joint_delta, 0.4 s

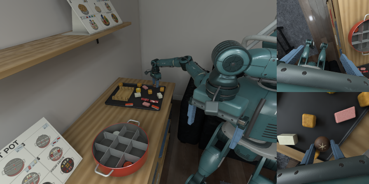R joints 81 129 -110 46 -67 75 -72, -128 -776 59, 0 0 -100, -25 -97 0, 45. L joints 143 -4 -114 61 -32 97 -123, 413 -52 402, 0 0 -100, 0 -100 0, 110. Torso joints 319. Base. Camera 751 61 725, -54 -67 -52, -75 65 -6

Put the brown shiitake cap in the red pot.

R372575618692511511621499 L500500500499500501500500
